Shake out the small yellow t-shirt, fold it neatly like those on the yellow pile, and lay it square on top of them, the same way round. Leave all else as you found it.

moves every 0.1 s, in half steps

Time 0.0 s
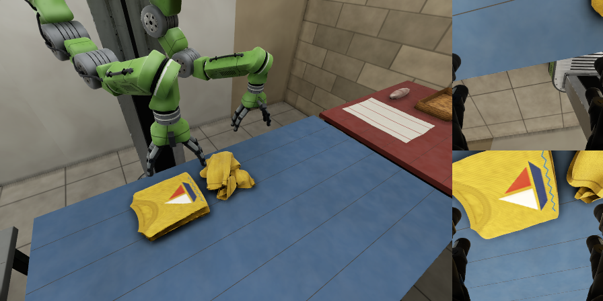C543 R469606352500600500596500529126t518426647i518574647m482574647r482426647e410559400 L531623428500600500404500471126t518574647i518426647m482426647r482574647e463575463

R498502502 L498502502t500499500i500501500m500501500r500499500
L499500494500506500500t500497501i500504502m500504502r500496502
L498496484500514500500t500493502i500510503m500510503r500490503
L499492474500522500500t500498500i500501500m500501500r500499500
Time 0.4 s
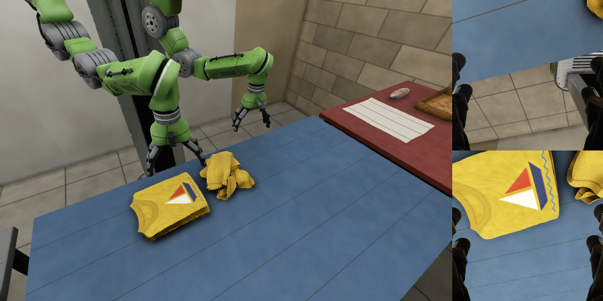C543 R469606352500600500596500529126t518426647i518574647m482574647r482426647e410559400 L530623426500600500402500478121t518569648i518432649m482432649r482568649e464575462

L497492470500526500500t500493502i500511503m500511503r500489503
L498492466500528500500t500501499i500497498m500497498r500503498
L498492464498530500500t500499499i500499499m500499499r500501499
L496490461498532500500t500494501i500508502m500508502r500492502
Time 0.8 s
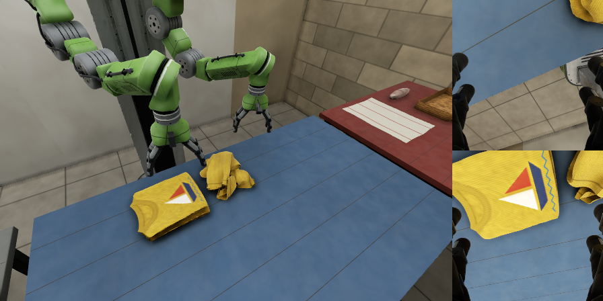C543 R469606352500600500596500529126t518426647i518574647m482574647r482426647e410559400 L530621418500600500400500500119t518567647i518432648m482432648r482567648e467574460

L496490461500532500500t500499499i500499498m500499498r500501498
L497490459500534500500t500497499i500500498m500500498r500500498
L497488455500536500500t500498498i500498497m500498497r500502497
L497488455500536500500i500502499m500502499r500498499
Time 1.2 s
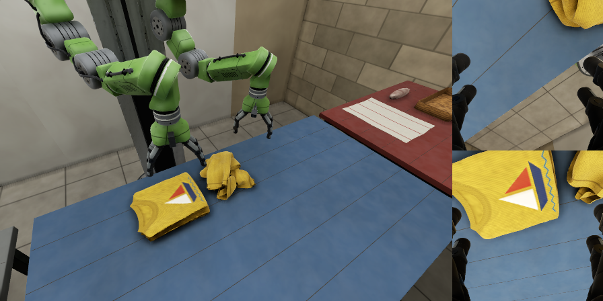C543 R469606352500600500596500529126t518426647i518574647m482574647r482426647e410559400 L530619410500600501403500522112t518563647i518435647m482435647r482565647e471573456

L499488456498538500500t500497500i500504500m500504500r500496500
L497488455498538500500t500496500i500505500m500505500r500495500
L497488455500538500500i500505500m500505500r500495500
L497488453500538500500t500492500i500505500m500505500r500495500
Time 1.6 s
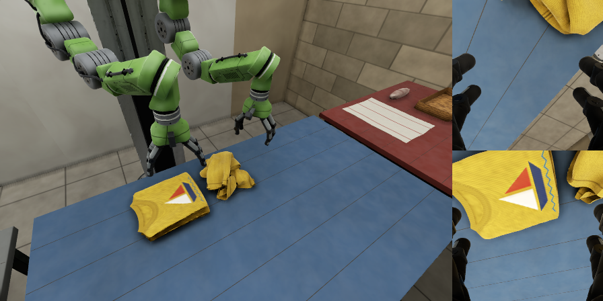C543 R469606352500600500596500529126t518426647i518574647m482574647r482426647e410559400 L530615399500600501415500552101t518558647i518441647m482441647r482559647e475572451

Re500498500 L497490455500538500500t500498500i500505500m500505500r500495500e522502470
L497488455498538500500t500495500i500505500m500505500r500495500
L497488455498536500500t500494500i500505500m500505500r500495500
L497488455498536500500t500492500i500505500m500505500r500495500
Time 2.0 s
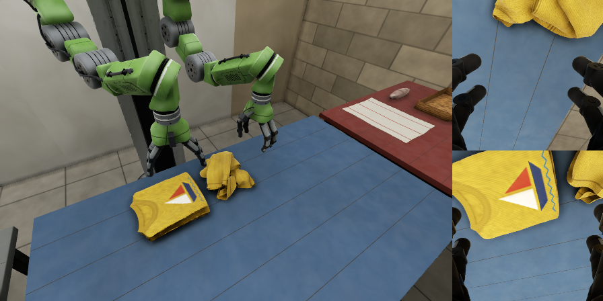C543 R469606352500600500596500529126t518426647i518574647m482574647r482426647e410559400 L529613388500600500433500574087t518550647i518447647m482447647r482553647e479572445

L497488457500534500500t500494500i500505500m500505500r500495500
L498488462500532500500t500495500i500505500m500505500r500495500
L498490464500532500500t500501500i500505500m500505500r500495500
L498492466498530500500t500497500i500505500m500505500r500495500
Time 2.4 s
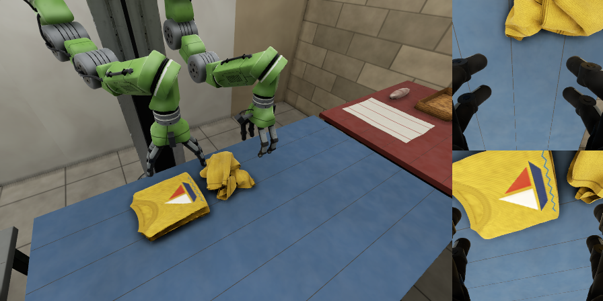C543 R469606352500600500596500529126t518426647i518574647m482574647r482426647e410559400 L529611381500600501450500587078t518546647i518452647m482452647r482548647e483570438

L496492465498528500500t500499500i500505500m500505500r500495500
L495490469500526500500i500505500m500505500r500495500
L497492473500524500500t500498500i500505500m500505500r500495500
L498494482498516500500t500496500
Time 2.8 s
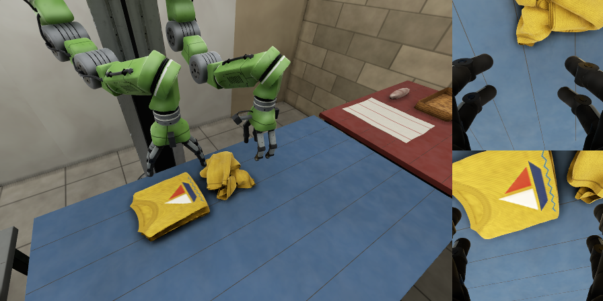C543 R469606352500600500596500529126t518426647i518574647m482574647r482426647e410559400 L529609373500600500470500595069t518544647i518458647m482458647r482541647e485568433

Lt500496500i500506500m500506500r500494500
Lt500489499i500516498m500516498r500484498
L498500502500500500500t500497500i500504500m500504500r500496500
Lt500502500i500495500m500495500r500505500
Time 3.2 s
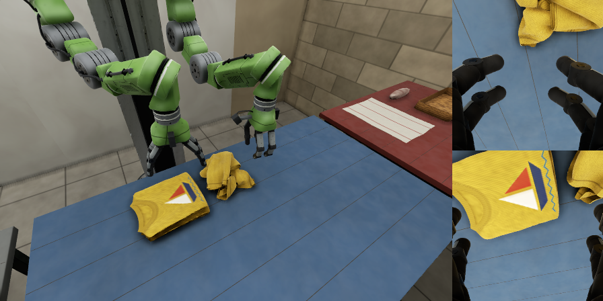C543 R469606352500600500596500529126t518426647i518574647m482574647r482426647e410559400 L529608372500600500471500596053t518536646i518467646m482467646r482533646e485568432

Lr500509501
L500502502
hold
L498508500t500499500
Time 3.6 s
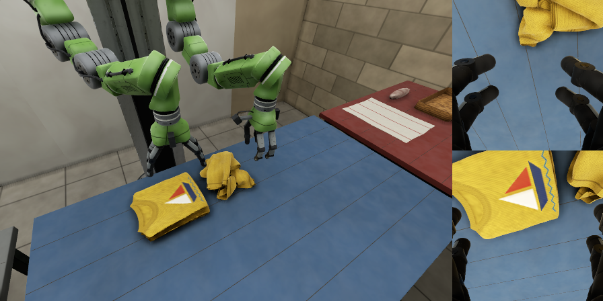C543 R469606352500600500596500529126t518426647i518574647m482574647r482426647e410559400 L529609372500600500471500596064t518540646i518460646m482460646r482540647e485568432

L496524496
L495540491t500498500i500503500m500503500r500497500
L493552489t500499500i500501500m500501500r500499500
L493556487t500498500i500502500m500502500r500498500
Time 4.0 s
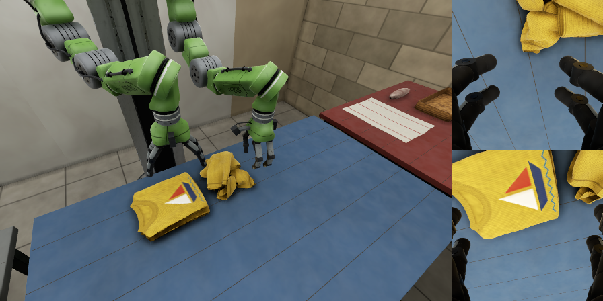C543 R469606352500600500596500529126t518426647i518574647m482574647r482426647e410559400 L528618370500600500471500596061t518539646i518461646m482461646r482539647e485571432

L495558489t500499500
L495560491t500498500i500503500m500503500r500497500
L494564495t500499500i500501500m500501500r500499500
L496566498
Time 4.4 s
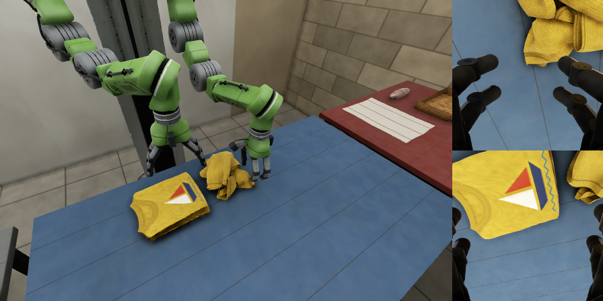C543 R469606352500600500596500529126t518426647i518574647m482574647r482426647e410559400 L527629368500600500471500596058t518537646i518463646m482463646r482537647e484575431

L496566500
L496562500
L498558502
L498554502
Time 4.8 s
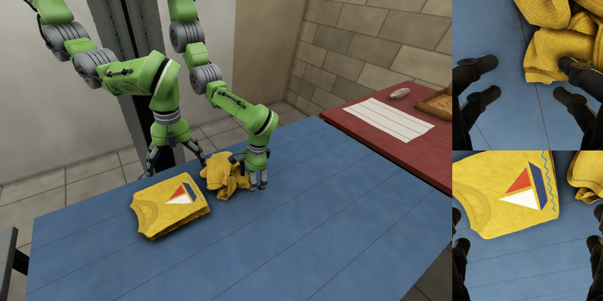C543 R469606352500600500596500529126t518426647i518574647m482574647r482426647e410559400 L527644368500600500471500596058t518537646i518463646m482463646r482537647e484578432

L498548502
L498536502
L498518502
Lt500501500
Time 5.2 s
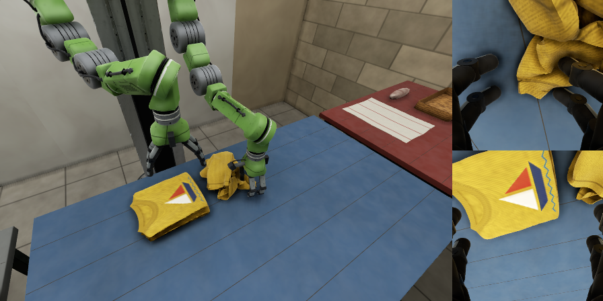C543 R468606352500600500596500529126t518426647i518574647m482574647r482426647e410559400 L527650368500600500471500596058t518537646i518463646m482463646r482537647e484579431

R500500500
Lt500500501
hold
hold
Li500501501m500501501r500499500
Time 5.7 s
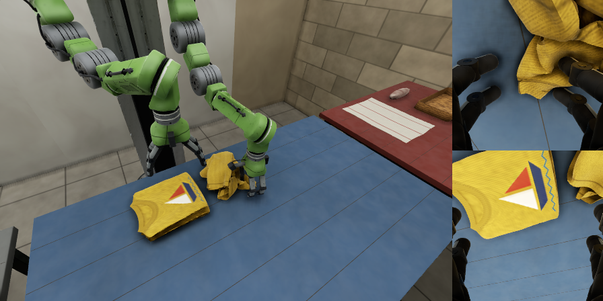C543 R469606352500600500596500529126t518426647i518574647m482574647r482426647e410559400 L527650368500600500471500596058t518537647i518463646m482463646r482537647e485579431

Lt500495500i500505500m500505500r500495500
hold
Lt500495500i500505500m500505500r500495500
Lt500495500i500505500m500505500r500495500
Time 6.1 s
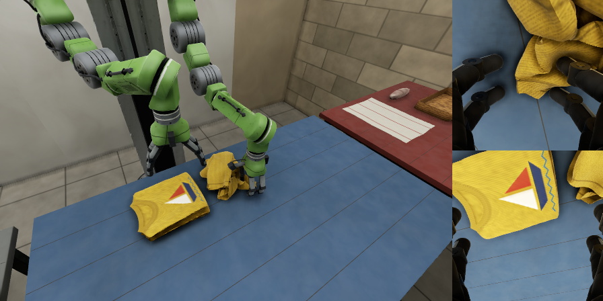C543 R469606352500600500596500529126t518426647i518574647m482574647r482426647e410559400 L527650368500600501471499596051t518535647i518468647m482468647r482532647e485579431

Li500505500m500505500r500495500
Lt500495500i500505500m500505500r500495500
Lt500495500i500505500m500505500r500494500
Li500505500m500505500r500494500
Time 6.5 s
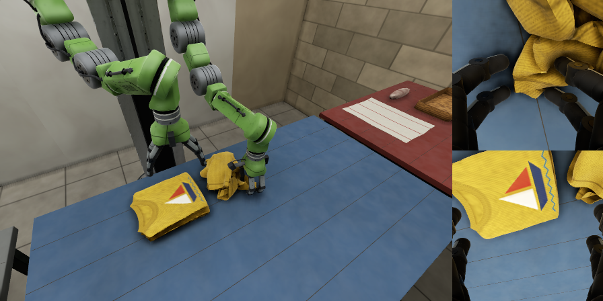C543 R469606352500600500596500529126t518426647i518574647m482574647r482426647e410559400 L527650368500600501471499596043t518533647i518474647m482474647r482526647e485579431

Lt500495500i500505500m500505500r500494500
Lt500495500i500505500m500505500r500494500
Lt500495500i500505500m500505500r500494500
Lt500495500i500505500m500505500r500494500
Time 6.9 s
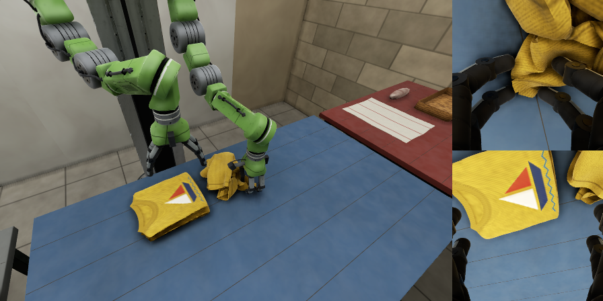C543 R469606352500600500596500529126t518426647i518574647m482574647r482426647e410559400 L527650368500600501472499596034t518530647i518480647m482480647r482519647e485579431

Lt500499500i500505500m500505500r500494500
Lt500501500i500505500m500505500r500494500
Li500505500m500505500r500494500
Li500505500m500505500r500494499
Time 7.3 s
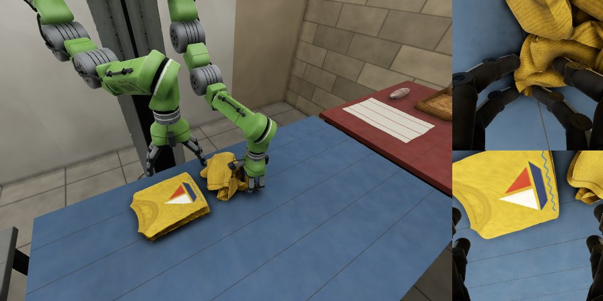C543 R469606352500600500596500529126t518426647i518574647m482574647r482426647e410559400 L527650368500600500471500596029t518531646i518486647m482486647r482512647e485579431

Li500505500m500505500r500494499
Li500505500m500505500r500494500
Li500505500m500505500
Li500505500m500506500r500495500
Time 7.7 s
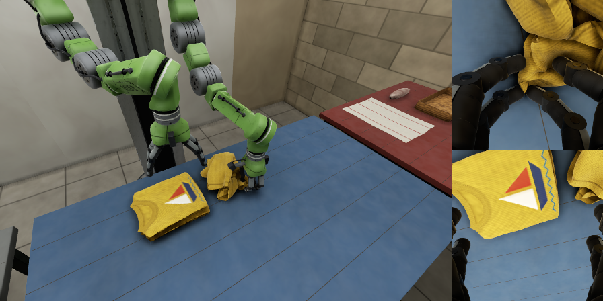C543 R469606352500600500596500529126t518426647i518574647m482574647r482426647e410559400 L527650368500600500471500596024t518531646i518491647m482490647r482507647e485579431

Li500505499m500506499r500493499
Li500506500m500508499
Li500505500m500506499r500496499
Li500505500m500504498
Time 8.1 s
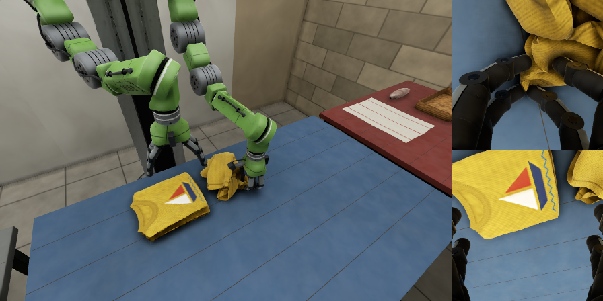C543 R469606352500600500596500529126t518426647i518574647m482574647r482426647e410559400 L527650368500600500471500596018t518531646i518497647m482490649r482507649e485579431

Lt500491499i500511494m500517492r500483492
Lt500479494i500525483m500532481r500468480
Lt500469489i500534472m500544468r500456467
Lt500473489i500529476m500546466r500455465
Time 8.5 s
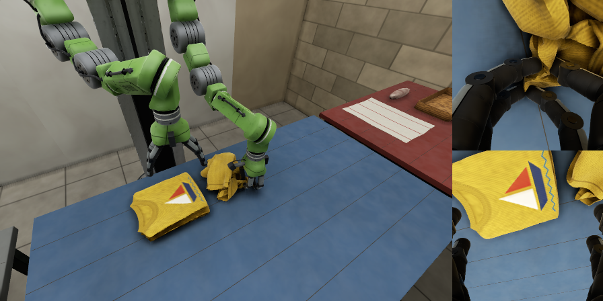C543 R469606352500600500596500529126t518426647i518574647m482574647r482426647e410559400 L527650368500600500471500596001t518523645i518506642m482491648r482505648e484579431

hold
Lm500546466
Li500530476r500460468
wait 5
L507488505
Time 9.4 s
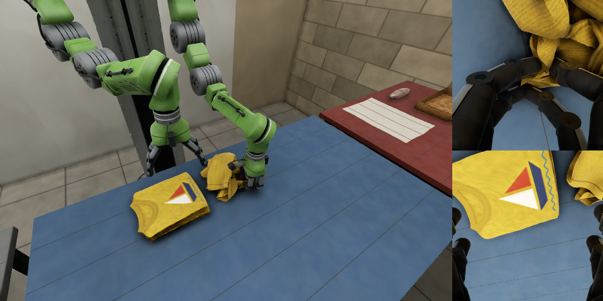C543 R469606352500600500596500529126t518426647i518574647m482574647r482426647e410559400 L527650368500600500471500596001t518523645i518506642m482493648r482502647e484579431

L515470508
L519458508
L521452508t500474489
L521446508
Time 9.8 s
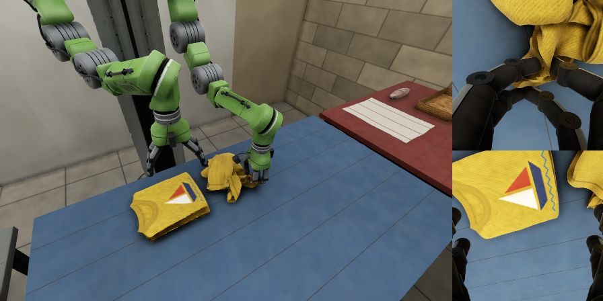C543 R469606352500600500596500529126t518426647i518574647m482574647r482426647e410559400 L531642369500600500471500596001t518523645i518506642m482493648r482502647e486578432

L521444508
R498502502 L521442508500500500500m500545466
L521438508498500500500i500530475
L519436508494500497500
